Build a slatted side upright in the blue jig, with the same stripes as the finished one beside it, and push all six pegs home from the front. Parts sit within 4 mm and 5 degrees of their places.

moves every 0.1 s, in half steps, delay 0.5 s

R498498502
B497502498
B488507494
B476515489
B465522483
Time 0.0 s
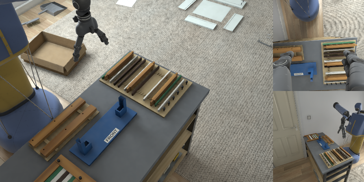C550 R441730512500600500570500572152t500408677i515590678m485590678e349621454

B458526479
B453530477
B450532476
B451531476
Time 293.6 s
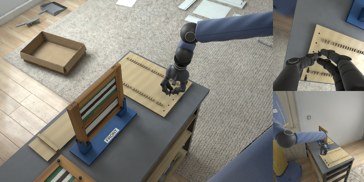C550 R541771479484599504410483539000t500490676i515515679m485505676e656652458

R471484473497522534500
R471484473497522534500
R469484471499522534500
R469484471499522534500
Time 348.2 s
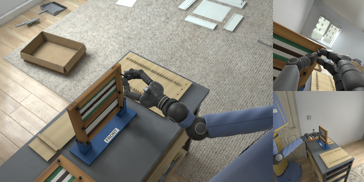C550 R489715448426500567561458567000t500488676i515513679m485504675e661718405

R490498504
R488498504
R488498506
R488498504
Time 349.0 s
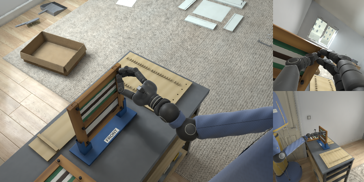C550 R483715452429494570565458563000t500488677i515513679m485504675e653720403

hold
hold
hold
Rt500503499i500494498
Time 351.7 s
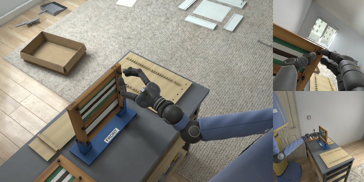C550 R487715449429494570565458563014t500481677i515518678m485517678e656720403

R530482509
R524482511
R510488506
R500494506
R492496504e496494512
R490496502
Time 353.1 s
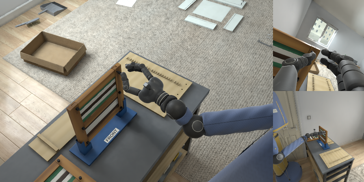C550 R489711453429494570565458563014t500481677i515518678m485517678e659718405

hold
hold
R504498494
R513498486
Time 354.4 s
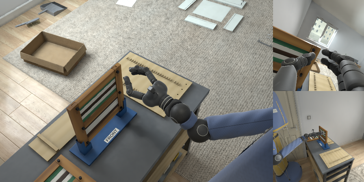C550 R494713447428495569565461565022t500477677i515521678m485521678e663719402

R497558426481492513500t500472499i500528499m500525500e505516464
R494552436484492509500t500481501i500516501m500522500e505514466
R494544442486494507500i500510500e505512470
R498532456490496508500t500496500i500505499
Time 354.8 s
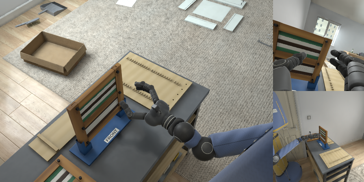C550 R494726431425498566564477573085t500445677i515552679m485553678e665724392

R499522470494496504500t500496499i500504499
R499510484t500497499
R498502496500500500500
hold
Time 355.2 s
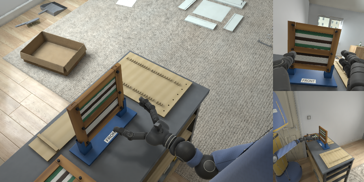C550 R493740415421500561561493579150t500413677i515585678m485585679e666729382

R498498500500500500500
hold
R500498498
hold
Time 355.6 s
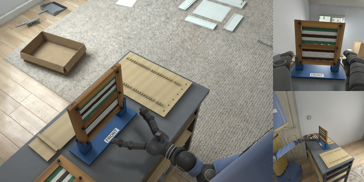C550 R492745408419500559559500581152t500408677i515590678m485591678e667730378

hold
hold
R500498498
hold
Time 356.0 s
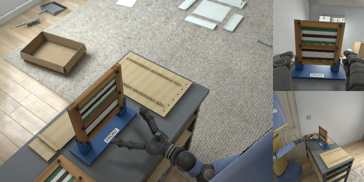C550 R492745408419500559559500581152t500407677i515591678m485591678e666731378

hold
hold
hold
hold
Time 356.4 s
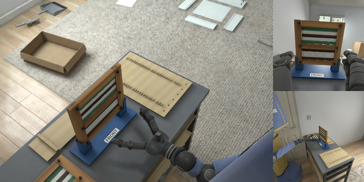C550 R492745408419500559559500581152t500407677i515591678m485591678e667731378

hold
hold
hold
hold
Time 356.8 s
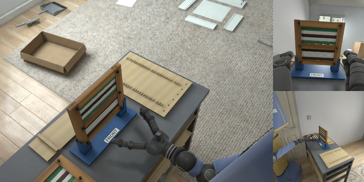C550 R492745408419500559559500581152t500407677i515591678m485591678e667731378

done
